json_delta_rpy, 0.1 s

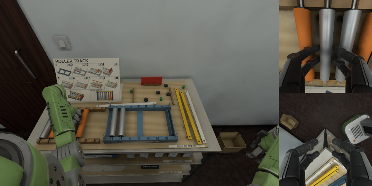R 444 -425 1024, 0 0 -100, -85 53 0, 34, tips 18 -25 147, 18 24 146, -18 24 146, -18 -24 146. L 436 508 923, 1 0 -100, -27 96 -1, 31, tips 18 25 146, 18 -23 146, -18 -23 146, -18 24 146. Base. Head 14 47. Camera 109 19 1647, 66 16 -73, 24 -97 0

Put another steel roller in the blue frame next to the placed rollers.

{"left": {"grip": 0.28, "index": {"index_x": 0.0, "index_y": -1.5, "index_z": 0.4}}}
